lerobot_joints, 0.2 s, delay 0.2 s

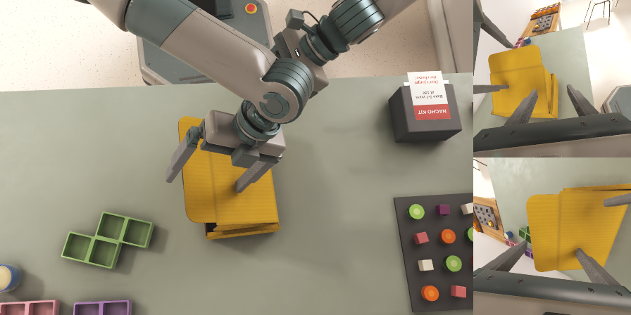R joints 116 -6 -119 54 -80 97 58, 755 -51 169, 22 -49 -84, 19 87 -46, 128. L joints 112 45 -109 113 117 -34 -31, 605 47 137, 20 -72 -66, -98 -12 -16, 77. Torso joints 528. Base. Camera 923 -28 899, -26 5 -96, 16 99 1
{"right_j1.pos": 115.6, "right_j2.pos": -5.7, "right_j3.pos": -118.6, "right_j4.pos": 53.8, "right_j5.pos": -80.1, "right_j6.pos": 97.4, "right_j7.pos": 57.9, "right_grip.pos": 100, "left_j1.pos": 112.2, "left_j2.pos": 45.0, "left_j3.pos": -109.3, "left_j4.pos": 113.0, "left_j5.pos": 116.9, "left_j6.pos": -33.6, "left_j7.pos": -31.4, "left_grip.pos": 60, "t1.pos": 528.3, "forward.pos": 0.0, "left.pos": 0.0, "turn_left.pos": 0.0}

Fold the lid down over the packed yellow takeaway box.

{"right_j1.pos": 115.4, "right_j2.pos": -5.6, "right_j3.pos": -118.6, "right_j4.pos": 53.8, "right_j5.pos": -80.1, "right_j6.pos": 97.2, "right_j7.pos": 57.8, "right_grip.pos": 100, "left_j1.pos": 107.1, "left_j2.pos": 47.6, "left_j3.pos": -106.3, "left_j4.pos": 101.0, "left_j5.pos": 123.5, "left_j6.pos": -45.4, "left_j7.pos": -47.7, "left_grip.pos": 3, "t1.pos": 528.9, "forward.pos": 0.0, "left.pos": 0.0, "turn_left.pos": 0.0}
